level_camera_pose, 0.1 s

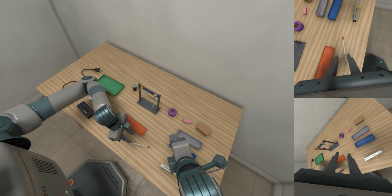R 120 537 147, 1 79 62, 26 60 -76, 36. L -79 749 232, 34 94 -7, -21 0 -98, 36. Camera 827, 2 83 56, 100 -2 0
R530634287501579562526560424036 L480687308534594493479500402036

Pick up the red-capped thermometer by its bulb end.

R529634287501579561524559423036 L480689308534594493479500402033
